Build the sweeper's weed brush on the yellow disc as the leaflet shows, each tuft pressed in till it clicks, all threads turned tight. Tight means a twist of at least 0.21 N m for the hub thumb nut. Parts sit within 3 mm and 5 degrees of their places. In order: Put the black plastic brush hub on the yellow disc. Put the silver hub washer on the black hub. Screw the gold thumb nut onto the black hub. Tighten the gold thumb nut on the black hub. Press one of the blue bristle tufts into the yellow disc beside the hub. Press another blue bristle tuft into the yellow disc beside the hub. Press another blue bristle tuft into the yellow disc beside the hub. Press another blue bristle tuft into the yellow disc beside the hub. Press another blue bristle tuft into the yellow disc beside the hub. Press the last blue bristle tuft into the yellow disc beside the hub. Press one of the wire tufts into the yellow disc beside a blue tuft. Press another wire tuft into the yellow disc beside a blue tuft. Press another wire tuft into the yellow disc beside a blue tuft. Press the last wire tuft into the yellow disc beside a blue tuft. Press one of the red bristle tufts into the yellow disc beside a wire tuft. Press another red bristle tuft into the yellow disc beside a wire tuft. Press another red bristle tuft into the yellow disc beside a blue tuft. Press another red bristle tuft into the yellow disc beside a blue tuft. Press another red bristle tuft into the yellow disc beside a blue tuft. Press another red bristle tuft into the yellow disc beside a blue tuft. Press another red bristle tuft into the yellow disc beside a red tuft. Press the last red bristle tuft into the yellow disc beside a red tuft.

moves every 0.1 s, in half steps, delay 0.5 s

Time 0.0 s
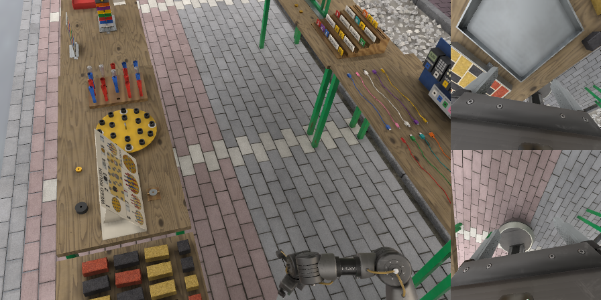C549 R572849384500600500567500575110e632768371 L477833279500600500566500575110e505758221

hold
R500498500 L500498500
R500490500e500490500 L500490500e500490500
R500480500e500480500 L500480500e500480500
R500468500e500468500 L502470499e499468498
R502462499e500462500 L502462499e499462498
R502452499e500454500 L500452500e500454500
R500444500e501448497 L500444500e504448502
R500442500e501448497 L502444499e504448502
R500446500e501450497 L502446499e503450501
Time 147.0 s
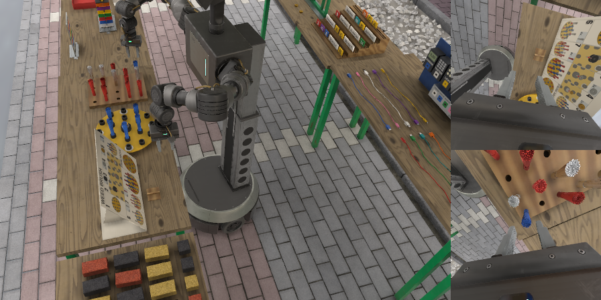C549 R379846725500600499400500499042e418758765 L449808515500600500403500475042e496714484

hold
hold
hold
R500528500
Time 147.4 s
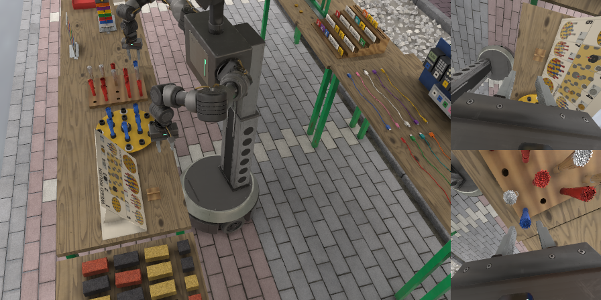C549 R378849725500600500400500499042e418758765 L449808514500600500403500475042e496714484

R503558501
R504572502
R501566502
R500548500
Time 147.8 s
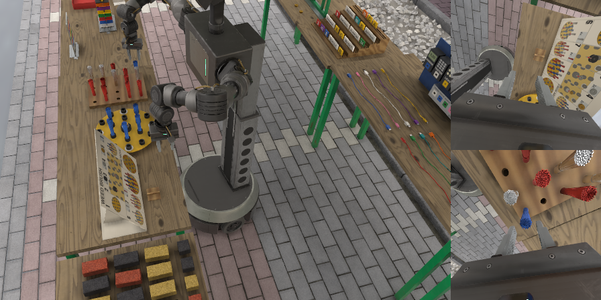C549 R379849726500600500400500499042e418758765 L449808514500600500403500475042e496714484

R500530500
R500512500
hold
hold
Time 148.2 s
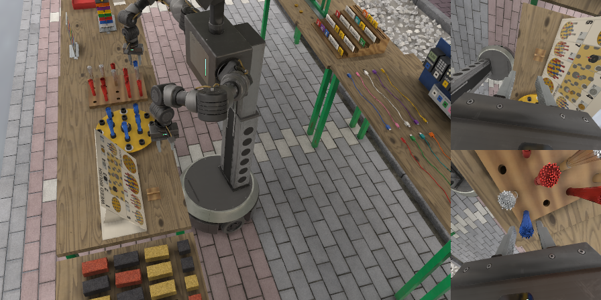C549 R379862726500600500400500499042e414759763 L449808514500600500403500475042e496714484

R500498500500500500471
hold
hold
hold
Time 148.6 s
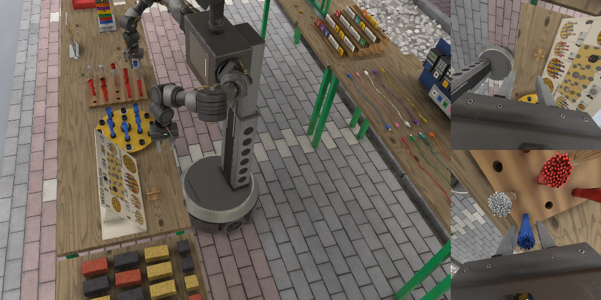C549 R379866726500600500400500499042e412759761 L449808514500600500403500475042e496714484

hold
hold
hold
hold
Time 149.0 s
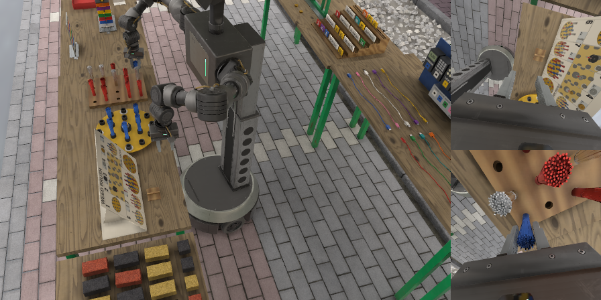C549 R379865726500600500400500499026e412759762 L449808514500600500403500475042e496714484

hold
R502460499
R501420497
R500388496
R500388493
R497418492
R497458492
R499484494
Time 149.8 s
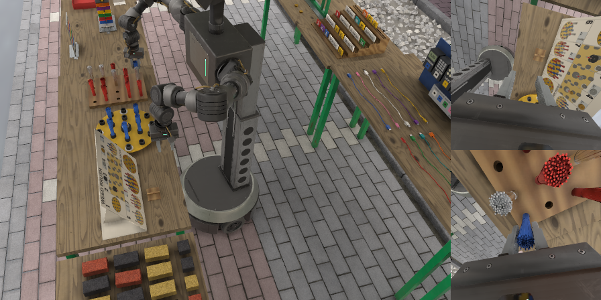C549 R379861726500600500400500499026e416759764 L449808514500600500403500475042e496714484

R497488492
R497486492
R500486493
R500486493
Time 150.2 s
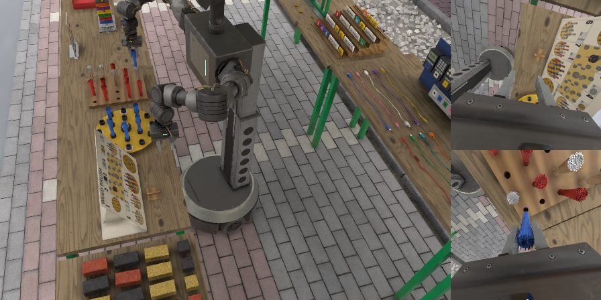C549 R379843724500600500400500499026e419758765 L449808514500600500403500475042e496714484

R499488491
R497488488
R497488488
R497486492e495494496
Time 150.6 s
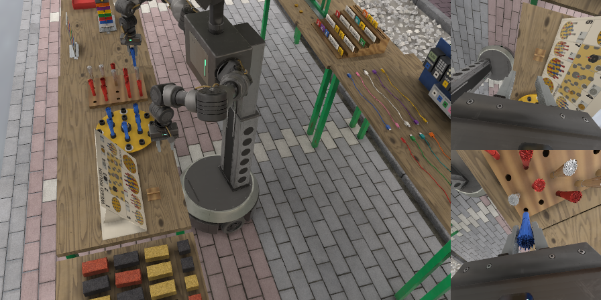C549 R378840723500600500400500499026e418757765 L449808514500600500403500475042e496714484

R500486496e499494498
R499486494e495482496 Le501498497
R499486491e494482494
R496484490e493480493
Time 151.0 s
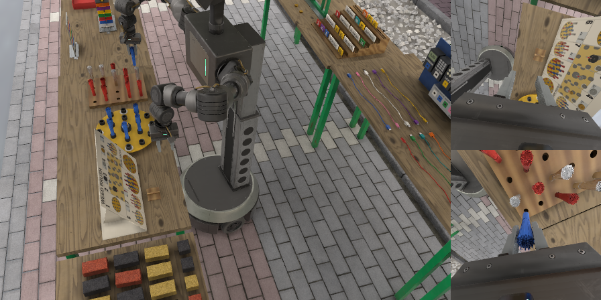C549 R378838721500600500400500499026e416756764 L449808514500600500403500475042e496714484

R495474480
R491460447
R486454412e435432444
R481460389e422430428
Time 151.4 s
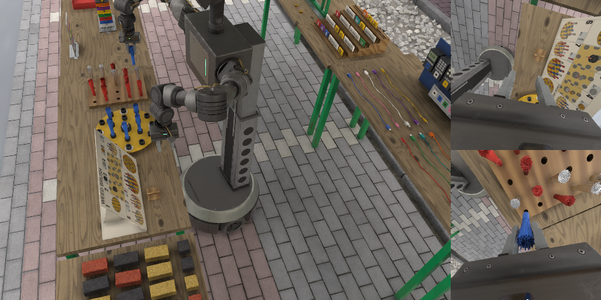C549 R378835720500600500400500499026e415755764 L449808514500600500403500475042e496714484

R482476380e418434410
R485490377
R488502378
R492510378e429484396
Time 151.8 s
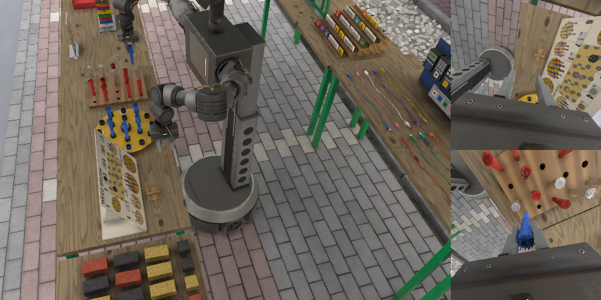C549 R376830713500600500400500499026e408745758 L449808515500600500403500475042e496714484

R495516378
R500520378
R504522377
R508524380
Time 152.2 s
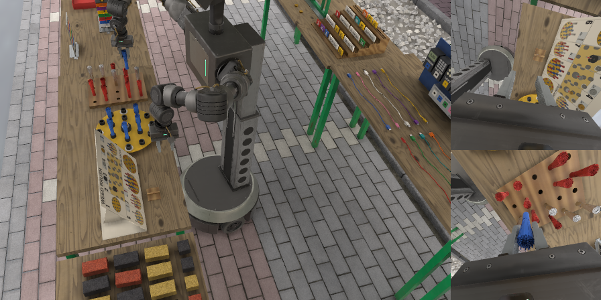C549 R372825690500600501400500499026e392734739 L449808514500600500403500475042e496714484

R512526382
R516526385e472508383
R518532385
R519542390
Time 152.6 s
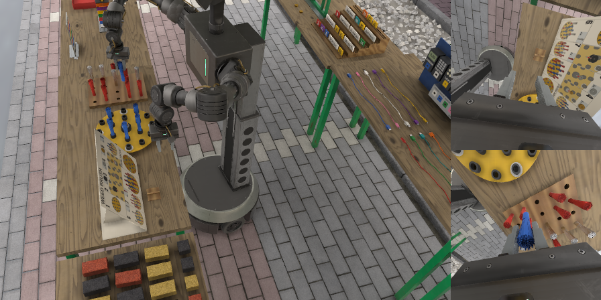C549 R372829666500600501400500499026e380733717 L449808514500600500403500475042e496714484

R516552405
R511558439
R505556471
R501540494
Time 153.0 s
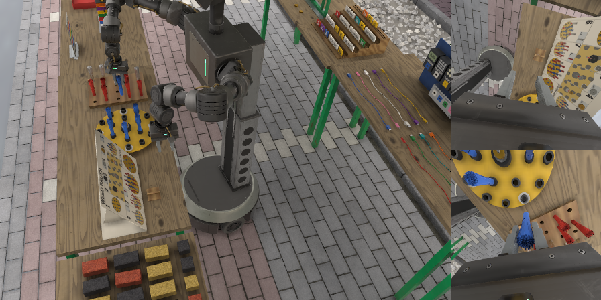C549 R374834643500600500400500499026e373735693 L449808514500600500403500475042e496714484

R501520502
R499508503
hold
hold
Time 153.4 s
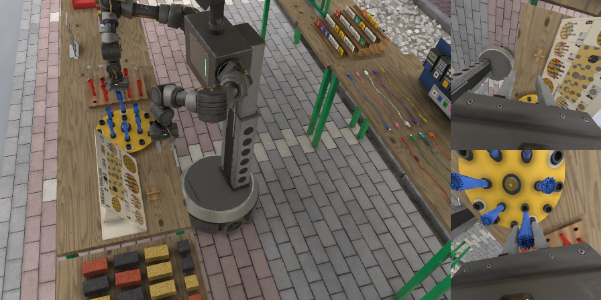C549 R377845626500600501400500499026e371744677 L449808514500600500403500475042e496714484

hold
hold
hold
hold
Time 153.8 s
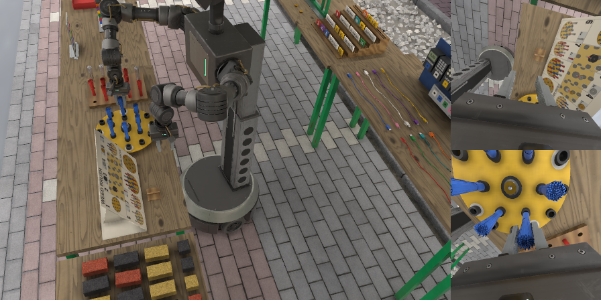C549 R377849626500600500400500499026e371747677 L449808514500600500403500475042e496714484

R503506501
R503512501
R503518501e500506493
R500518500
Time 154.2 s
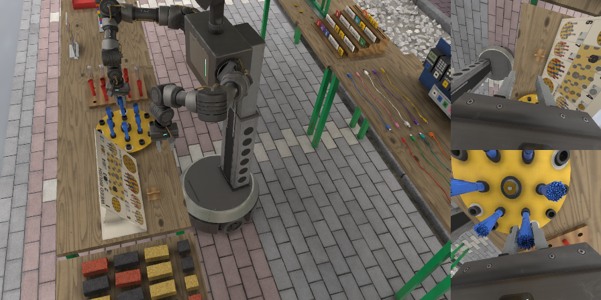C549 R377849626500600500400500499026e371747677 L449808514500600500403500475042e496714484

R500520500
R500520500
R501514502
hold
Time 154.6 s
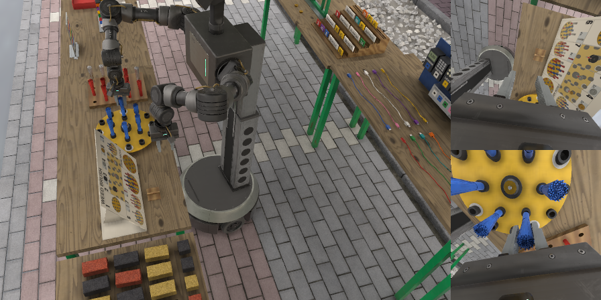C549 R377850626500600500400500499026e371748677 L449808514500600500403500475042e496715484

hold
hold
R500512500
R500524500
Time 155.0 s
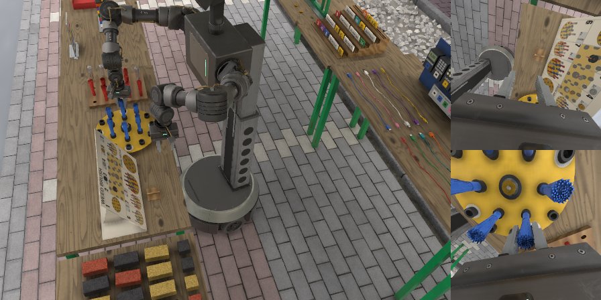C549 R377854626500600500400500499026e371750676 L449808514500600500403500475042e497715484

R500532500
R500532500
R501536502
hold
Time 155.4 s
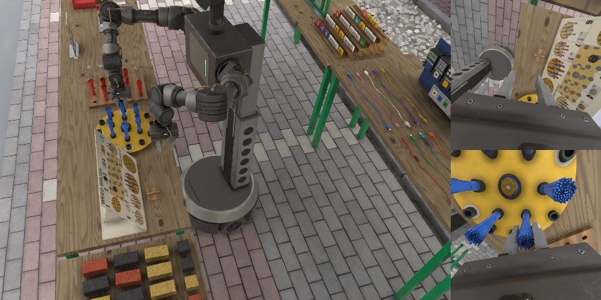C549 R377855626500600500400500499026e371750676 L449808514500600500403500475042e497715484

R503524501
R502510503
R503500501
R503494501
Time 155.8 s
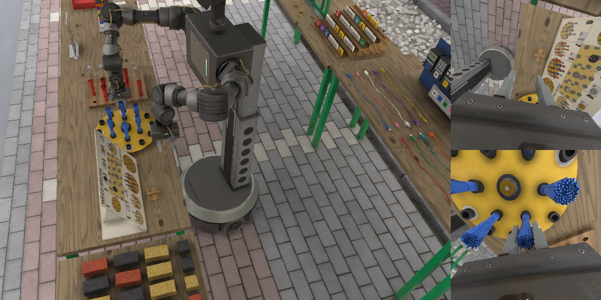C549 R377857626499600499400499499026e371752676 L450807515500600500403500475042e496715484

R503492501
hold
hold
hold
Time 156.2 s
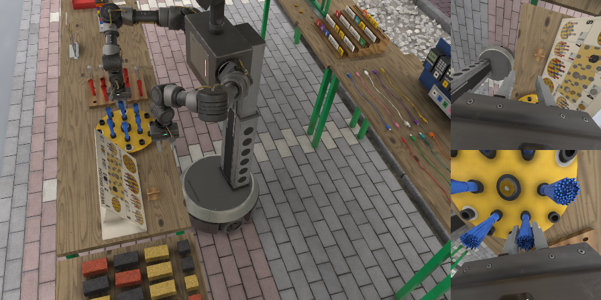C549 R377857626500600499400500499026e371752676 L449808514500600500403500475042e497715484

R503492501500500500516
hold
hold
hold
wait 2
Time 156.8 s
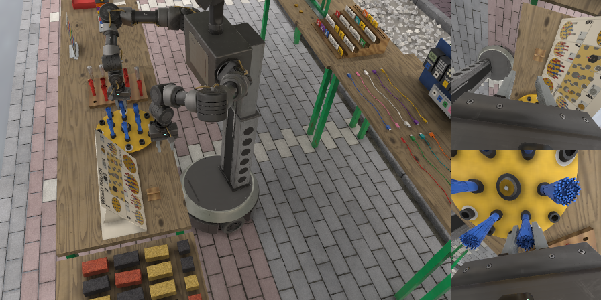C549 R377857626499600500400499499026e371752676 L449808514500600500403500475042e497715484

hold
hold
hold
hold
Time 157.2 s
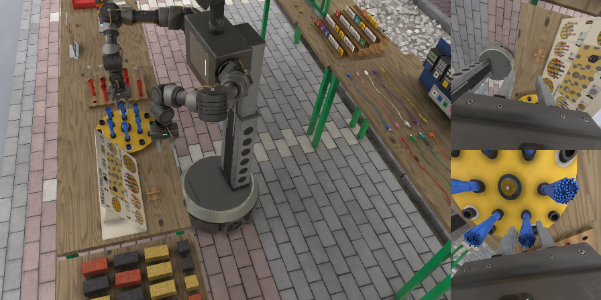C549 R377855626499600500400499499042e371751676 L449808514500600500403500475042e497715484

R500464500
R500426500e505440509
R498394504
R497394514
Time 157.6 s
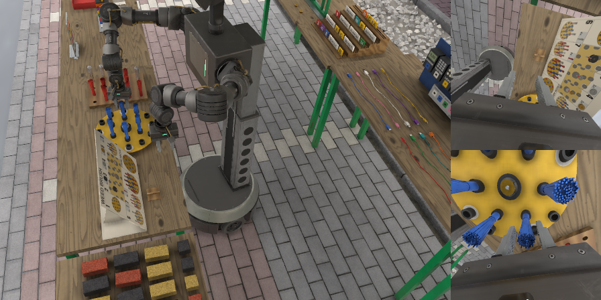C549 R377856626500600500400500499042e371751676 L449808514500600500403500475042e497715484

R485418544
R472448576
R464482602e509484598
R461502609
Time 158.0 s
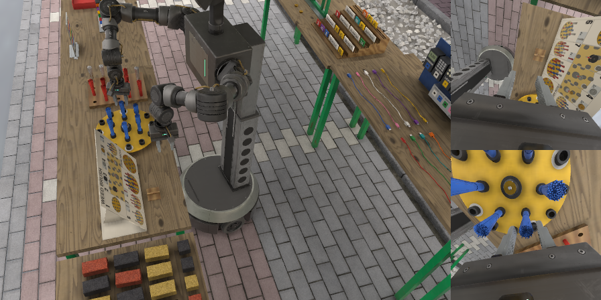C549 R377844626499600500400499499042e372742678 L449808514500600500403500475042e497715484

R462514610
R463514608
R462512606
R462512606e527528594
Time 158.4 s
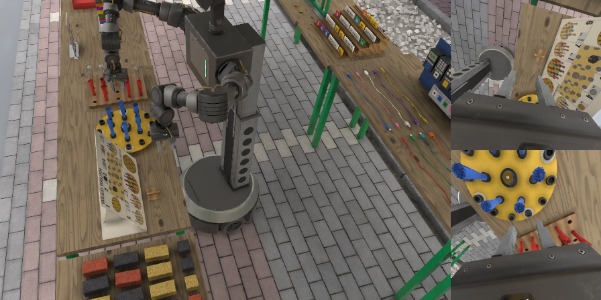C549 R373832639499600500400499499042e374734693 L449808514500600500403500475042e497715484

R461514609
R462514610
R461512609
R463514608
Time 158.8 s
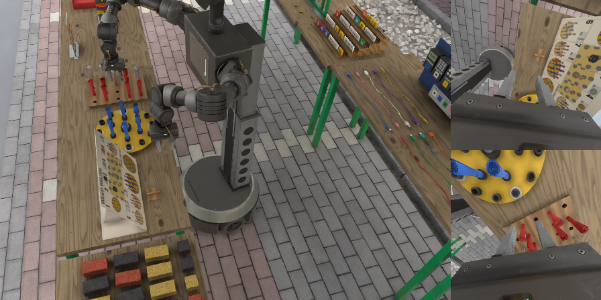C549 R366834657500600499400500499042e376736708 L449808514500600500403500475042e496714484

R464522605
R467534595
R475546570e515534528
R485552540e505538511
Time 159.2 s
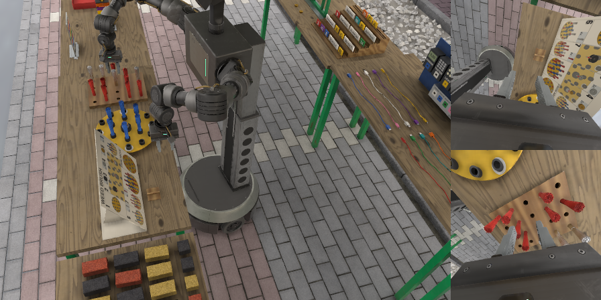C549 R358837682500600499400500499042e384742730 L449808514500600500403500475042e496714484

R493542516e500532504
R499524503e499522498
R501508497
R502504499500500500500
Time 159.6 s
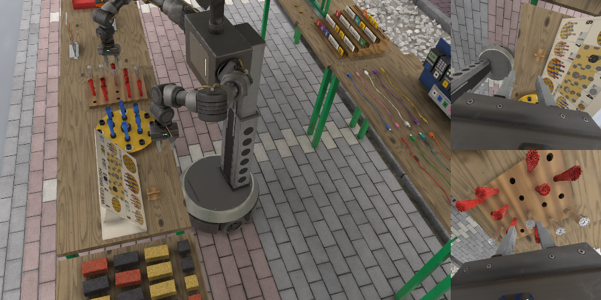C549 R352842699500600499400500499042e389746739 L449808514500600500403500475042e496714484

hold
hold
R499500498
hold
